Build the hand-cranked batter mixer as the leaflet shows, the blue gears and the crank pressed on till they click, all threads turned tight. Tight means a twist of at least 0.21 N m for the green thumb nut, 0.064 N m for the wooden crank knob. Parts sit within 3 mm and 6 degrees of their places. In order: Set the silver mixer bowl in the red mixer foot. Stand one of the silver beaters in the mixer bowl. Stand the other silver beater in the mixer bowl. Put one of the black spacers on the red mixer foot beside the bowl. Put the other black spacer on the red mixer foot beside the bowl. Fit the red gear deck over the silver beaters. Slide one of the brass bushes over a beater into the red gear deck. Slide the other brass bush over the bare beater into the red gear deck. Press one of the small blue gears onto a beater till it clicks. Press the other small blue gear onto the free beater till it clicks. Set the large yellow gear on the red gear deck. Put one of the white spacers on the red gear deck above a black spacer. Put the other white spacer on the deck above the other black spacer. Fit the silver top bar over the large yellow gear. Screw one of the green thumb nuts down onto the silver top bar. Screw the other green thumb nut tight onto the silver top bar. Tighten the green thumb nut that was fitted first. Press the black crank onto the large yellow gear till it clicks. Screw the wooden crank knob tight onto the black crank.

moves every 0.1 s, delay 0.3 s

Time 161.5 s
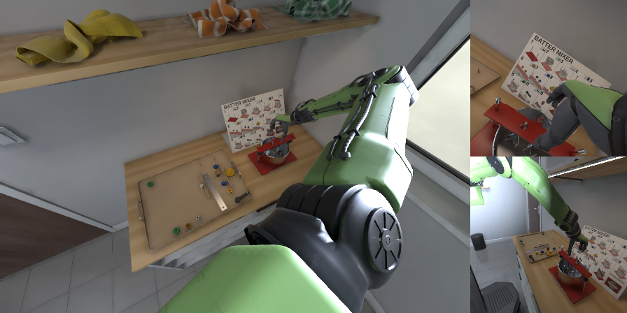C552 R556644402493600497453499588073t515503625i524591626m506591626r490540566e581548331 E459553

hold
hold
hold
hold
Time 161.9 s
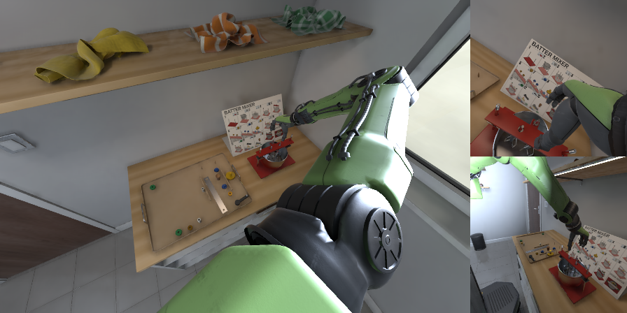C552 R557646401495600497454500589073t515503625i524591626m506591626r490540566e581547331 E459553

hold
R500498499503498502500t500508500i500494500m500492500
R499498497506495504500t500511500i500490500m500488500
R491504489508490504500t500511500i500490500m500488500
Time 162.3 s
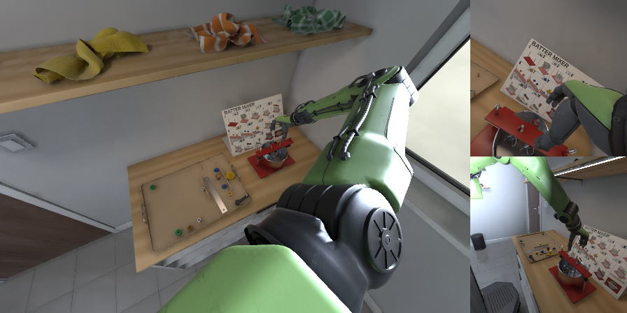C552 R557646401494600497454500589073t515503625i524591626m506591626r490540566e581547331 E459553

R482510482509487502500t500510500i500490500m500487500
R476513481510489498500t500510500i500489500m500494500
R475513483510494493500i500495500m500495500
R478511485509499491500t500503500i500496500
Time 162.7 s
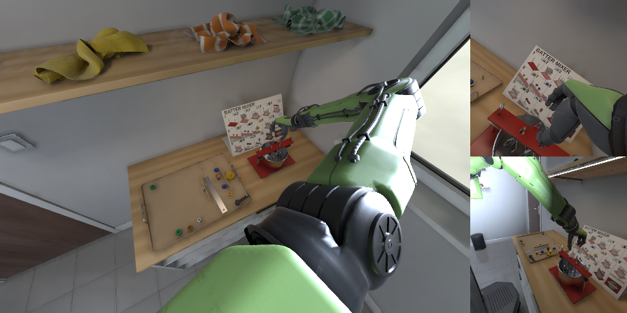C552 R554646399490599505446491584051t515513625i524581626m506579626r490540566e586551327 E459553

R482508486509502491500i500497499m500497499
R485504486508504491500t500506499i500494499m500495499r500500498
R486502484507504491500t500501500i500499500m501500500r499500500
R486500481507504491500r500500501
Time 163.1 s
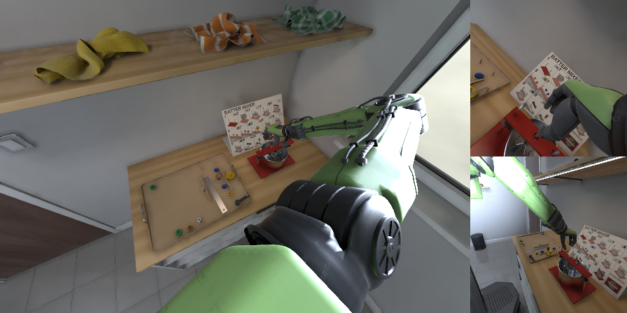C552 R546651393499598518439485578036t515521625i524573626m506572626r490540566e591557322 E459553

R484499476506504492500m500502500r500500501
R480498469505503494500
R475498463503501496500
R470501459501498500500
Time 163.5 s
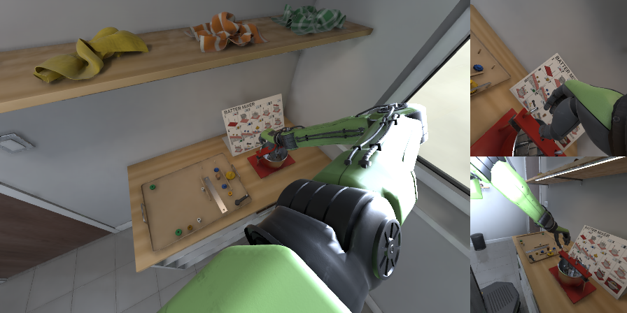C552 R540652386513595528442484580033t515523625i524571626m507571626r490540566e593561319 E459553

R466505458499496505500
R463509460498497509500
R463512463497499511500
R464515467497501511500
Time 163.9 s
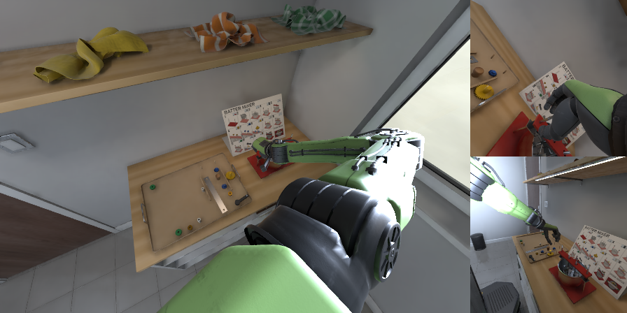C552 R530652371516594531441484579033t515522625i524571626m506571625r490540566e596573311 E459553

R465518470496503510500
R466522473494506509500
R467525476492508507500
R468531479490508504500
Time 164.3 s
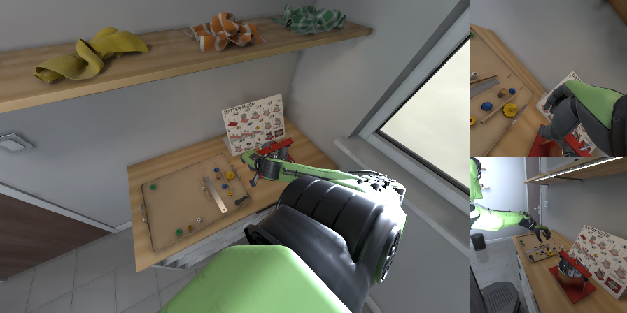C552 R514657356502596527444479580033t515522625i524571626m506571625r490540566e594596294 E459553

R470537481489507502500
R474539484488506500500
R479537487489504498500
R485533491491502497500
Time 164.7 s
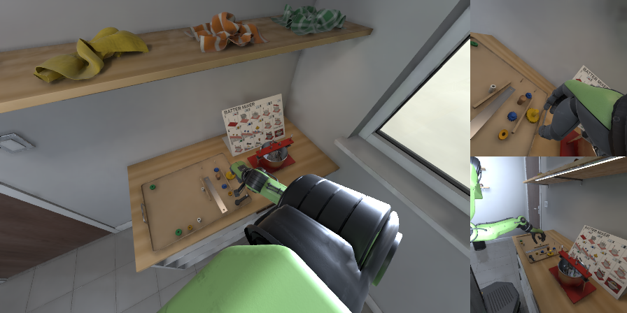C552 R501668347496599516454484587033t515522625i524571626m506571625r490540566e577619276 E459553

R490528494493501498500
R495523496496500499500
R498518498499499500500
R500510499
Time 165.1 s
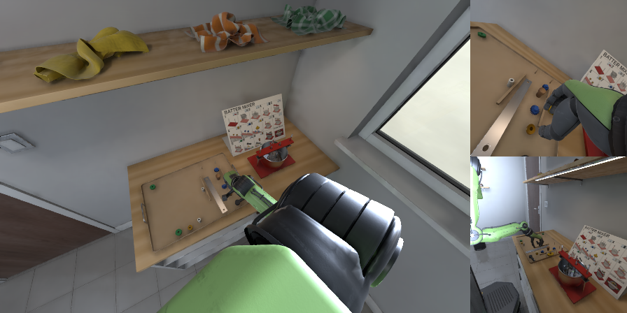C552 R493683342499600502458498591033t515522625i524571626m506571625r490540566e559629268 E459553

R500503500
hold
hold
hold
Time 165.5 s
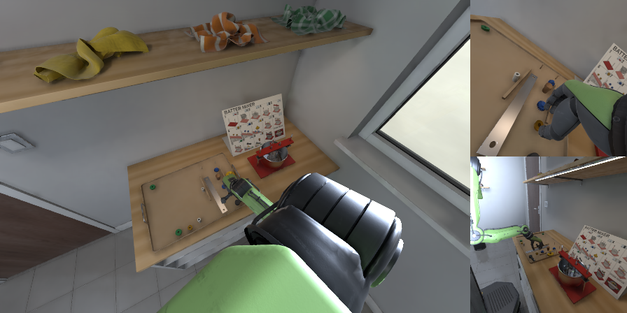C552 R492689341500600500458500591033t515522625i524571626m506571625r490540566e555631267 E459553

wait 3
R502508501
R504517501500499499500
R503521500
R501519500500499500500
R500515500
R500511500500499500500
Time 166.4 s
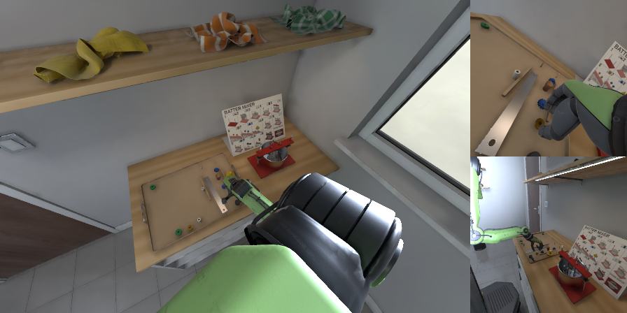C552 R493692341500600500457500590033t515522625i524571626m506571625r490540566e555631267 E459553

R500506500
hold
hold
Rt500506500i500495500m500496500
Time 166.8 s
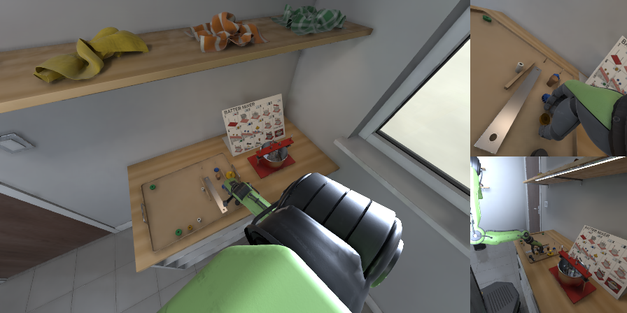C552 R493699341500600500456500590033t515522625i524571626m506571625r490540566e553631267 E459553

Ri500494500m500495500
Rt500506500i500494500
Rt500505500i500494500m500495500
Rt500505500i500494500m500495500
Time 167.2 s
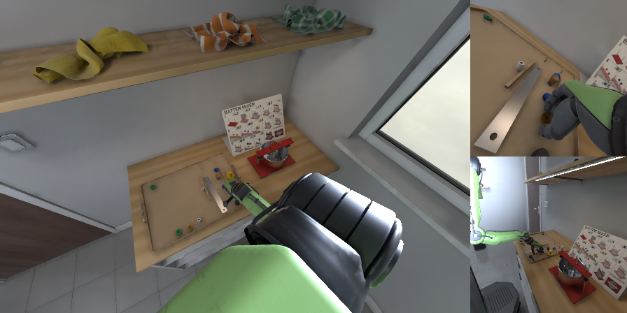C552 R493699341500600500456500590029t515525625i524568626m506569625r490540566e553632267 E459553

Rt500505500i500494500m500495500
Rt500500499i500499499m500495500
Rt500500499m500495500
Rt501508498i499495499m500499499r500500499
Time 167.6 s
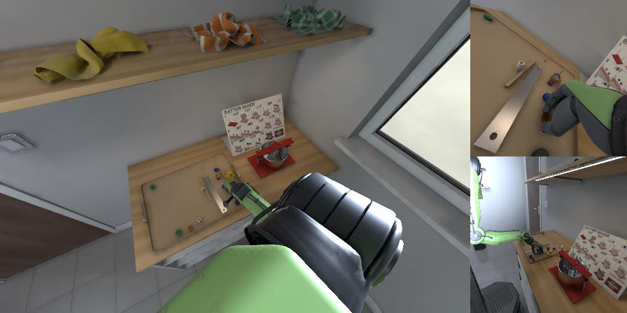C552 R493699341500600500456500590017t515530625i524562626m506563625r490540566e553632267 E459553

Rt501515497i499492499m500498498r500500497
hold
Rm500496498r500500497
Rt502511497i498492497r500500497
